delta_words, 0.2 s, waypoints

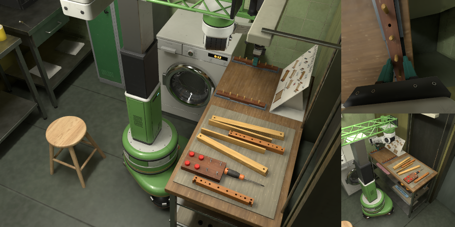R 562 1421 1783, 0 100 0, 41 0 91, 29. Base. Camera 2311, -1 73 68, 100 1 0

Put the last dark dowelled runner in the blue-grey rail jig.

R right 1 tipaway 0 close 29 B500500500
